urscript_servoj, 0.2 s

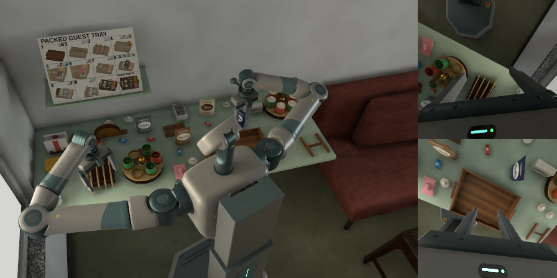R joints 94 72 -72 135 -74 104 -115, 400 -360 242, 1 0 -100, 0 -100 0, 58. L joints 91 71 -77 127 103 -97 -104, 442 355 207, -3 -9 -100, -32 94 -8, 128. Torso joints 653. Base. Camera -576 509 1558, 54 -38 -75, -54 -84 4
servoj([1.6400, 1.2645, -1.2554, 2.3552, -1.2920, 1.8212, -2.0146]) # right
rq_move(139) # right
servoj([1.5806, 1.2463, -1.3398, 2.2137, 1.7963, -1.6978, -1.8234]) # left
rq_move(0) # left
set_torso([0.653])
set_base([0.000, 0.000, 0.0000])

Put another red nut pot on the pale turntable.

servoj([1.6383, 1.2664, -1.2575, 2.3563, -1.2943, 1.8184, -2.0161]) # right
servoj([1.6457, 1.1902, -1.3918, 2.2199, 1.7735, -1.7229, -1.9569]) # left
set_base([0.000, 0.000, 0.0002])
